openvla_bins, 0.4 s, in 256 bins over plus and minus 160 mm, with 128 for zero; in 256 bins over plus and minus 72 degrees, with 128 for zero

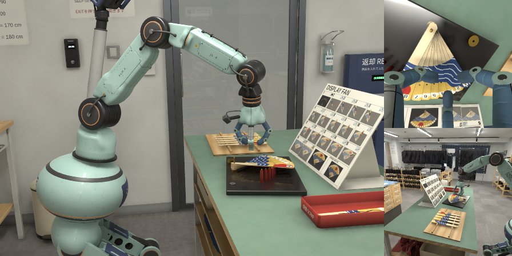R 203 61 1344, 7 92 38, 20 -39 90, 34, tips 0 -25 132, 21 13 132, -22 12 133. Base. Camera 452, -3 -97 -22

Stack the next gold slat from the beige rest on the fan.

123 108 214 127 115 126 62 128 128 128 128 128 128 128 128 128 128 128 128
